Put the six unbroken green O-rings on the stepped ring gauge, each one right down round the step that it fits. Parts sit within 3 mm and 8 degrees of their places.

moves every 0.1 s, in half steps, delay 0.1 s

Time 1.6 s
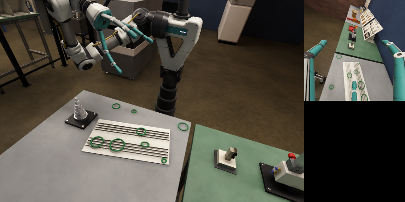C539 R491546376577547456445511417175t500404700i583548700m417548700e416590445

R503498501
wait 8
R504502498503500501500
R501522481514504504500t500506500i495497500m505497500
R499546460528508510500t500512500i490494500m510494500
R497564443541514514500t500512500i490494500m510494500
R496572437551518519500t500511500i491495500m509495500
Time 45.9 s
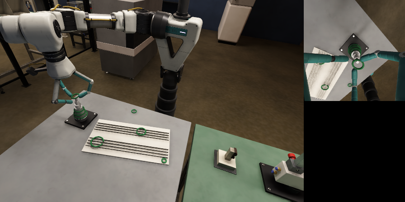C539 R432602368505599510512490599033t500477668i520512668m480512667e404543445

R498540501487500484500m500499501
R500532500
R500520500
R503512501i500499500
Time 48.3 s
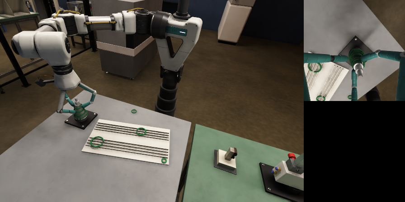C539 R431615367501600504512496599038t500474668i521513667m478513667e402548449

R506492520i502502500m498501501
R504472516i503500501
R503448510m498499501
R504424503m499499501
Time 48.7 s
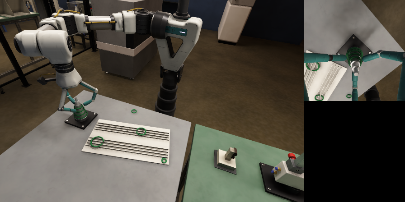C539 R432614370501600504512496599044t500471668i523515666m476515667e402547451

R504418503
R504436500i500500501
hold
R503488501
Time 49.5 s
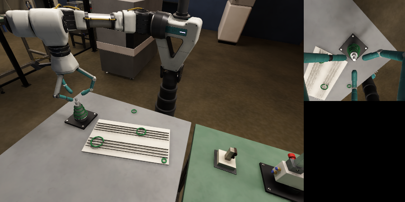C539 R432601370501600504512496599045t500471668i525515668m475514668e402543450

R596500524498496501500t500502500i498499500m502499500e505496488
R614502528498494501500t500503499i496498499m504498499
R622514530498494501500t500510496i489494495m511494495
R622530533500494500500t500502499i498498499m502499499
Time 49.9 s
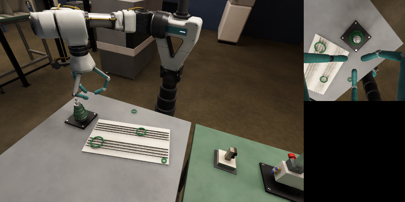C539 R448601374500600502509498600036t500475666i521512667m479512667e403542448

R618546530499494498500t500498502i502501502m497501502
R615554530497494499500
R613558531497492499500i503502502m497502502
R612560529497492499500
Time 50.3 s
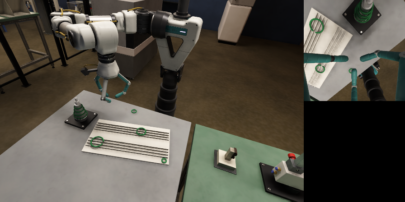C539 R468609379499600502506499600035t500476667i520512667m479512667e406545441

R610562528
R602562525499494498500
R577562521
R548556513497496499500
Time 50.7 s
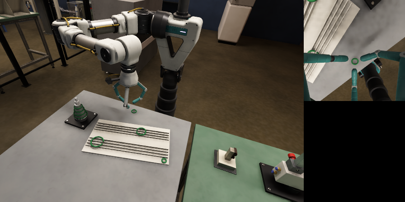C539 R486620384500600501502499600035t500476667i521512667m479512667e411551431

R523540508e502518499
hold
hold
hold
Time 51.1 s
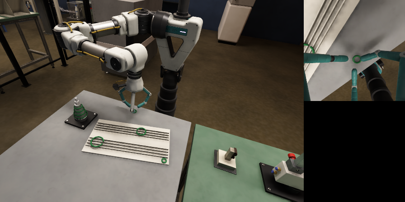C539 R490627385500600500500500600035t500476667i521512667m479512667e413555428

hold
R503518501
R502536499
R503544501
R503534501
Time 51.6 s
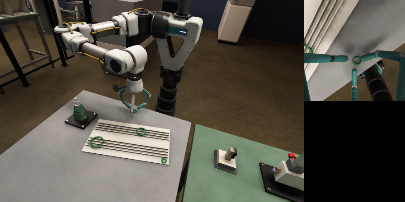C539 R490630385500600500500500600035t500476667i521512667m479512667e413556429

R503518501500500500500
hold
hold
Rt500502501i498499500m502499500
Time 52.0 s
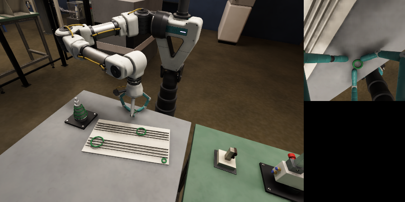C539 R490634385500600500500500600033t500477667i520512667m480512667e413559429

R503500501t500500501i499499500m501499500
Rt500501500i498499499m502499499
Rt500501500i498499499m502499499
hold
Rm501499500
R502494504m501499500
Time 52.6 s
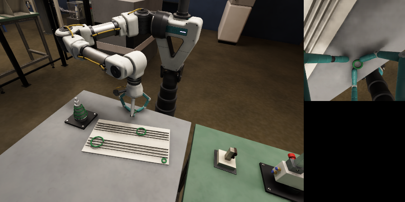C539 R490634385500600500500500600030t500478666i519511667m481511667e413559429

R502486504
R503470501
R500454500m502500500
R484436495
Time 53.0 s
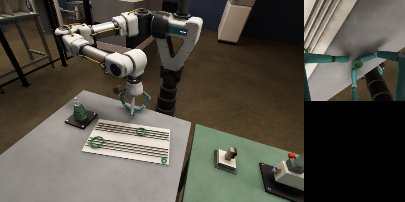C539 R490631385500600500501500600030t500478666i519511667m481510667e413558429

R462422488
R433418481
R413422476i498499500
R399428472
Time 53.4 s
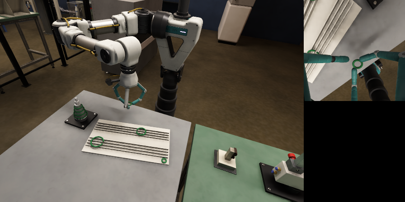C539 R482619382500600500501500600030t500478666i519510667m481511667e410552432

R394430470
R394432470e477464551
R394432470
R391442469
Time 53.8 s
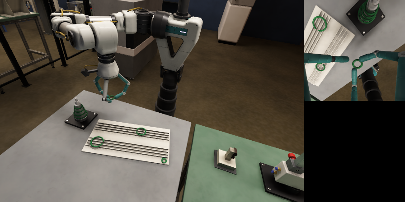C539 R463607377501600500500500600030t500478666i519510667m481511667e405546442

R388454468
R386472468
R388486468
R407498474
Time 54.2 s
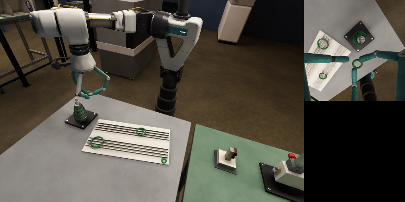C539 R443600371501600500500500600030t500478666i519510667m481511667e403542448

R433504481
R463506490
hold
hold
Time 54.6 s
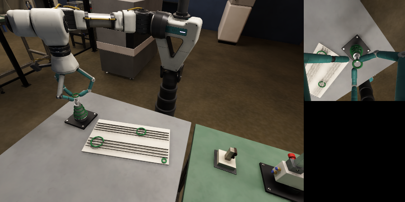C539 R432601368501600500500500600030t500478666i519510667m481511667e402543450

hold
hold
R503508501
R502520499
R502528499
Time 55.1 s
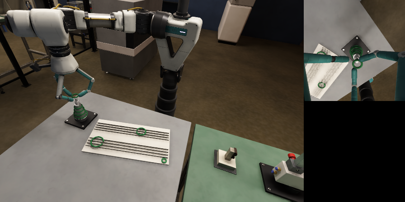C539 R432601368500600500500500600030t500478666i519510667m481511667e402543450

R504526500
R503520501
R504514503
R503512501
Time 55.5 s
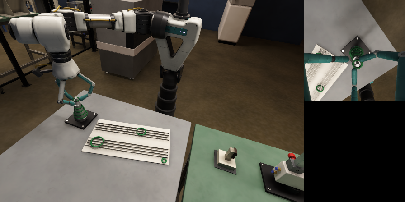C539 R432606367500600500500500600030t500478666i519510667m481511667e402545450

R503512501
R503516501
R503520501
R503516501
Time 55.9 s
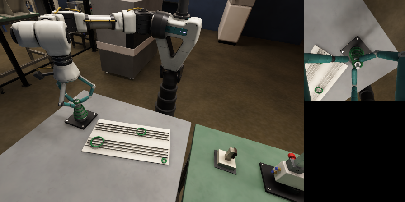C539 R432609367500600500500500600030t500478666i519510667m481511667e402546451

hold
hold
hold
R505496504
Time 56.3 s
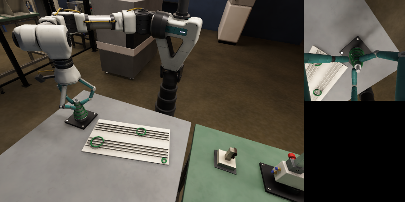C539 R432611367500600500500500600030t500478666i518510667m481511667e402547451

R504496507i500501500m500500499
R504496512t500498501i501502500m499501500
R503494514t500497501i503502500m498502500
R502480512m498502501
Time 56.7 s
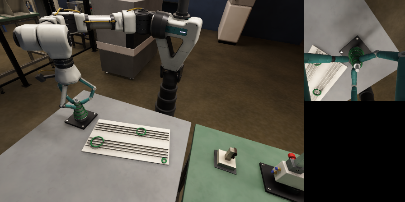C539 R432611368500600500500500600030t500478667i519511667m481511667e402547451

R504464507i502501500
R504446503
R504442503e501474497
R503454501
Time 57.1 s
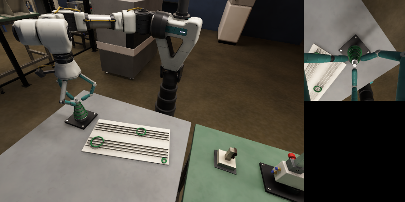C539 R432606370500600500500500600036t500476667i521512667m479512668e401545452

hold
hold
hold
R531498486t500503500i498499500m502498500
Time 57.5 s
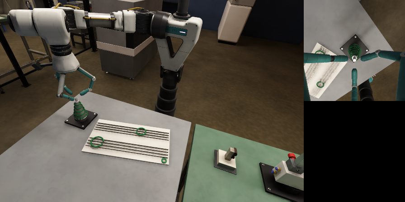C539 R432601370500600500500500600036t500476667i521512667m479512668e401542452

R562498467t500502499i498499499m502498499
R595500450t500508496i491495496m510494495
R610502439t500502500i497498500m502499500
R620510436t500506498i494496498m507496497
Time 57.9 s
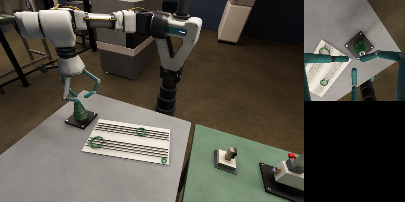C539 R440601365500600500500500600028t500479666i518511666m483510666e404542445

R622518436500498500500t500498503i502501503m497502503
R622526436
R620530436t500497502
R621530438
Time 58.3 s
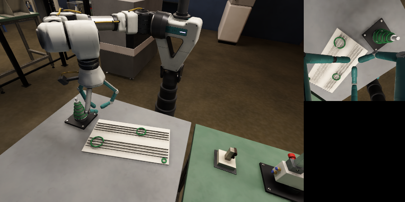C539 R460604354500600501500499600024t500481667i516509667m485509667e413543427

R620530436
R620532436e577510419
R620532436
R620532436498498501500
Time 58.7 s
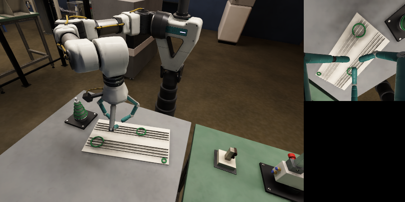C539 R481610343500600501500499600026t500480667i517509668m483510668e426546411

R620532436
R620532436
R618532437
R618532437
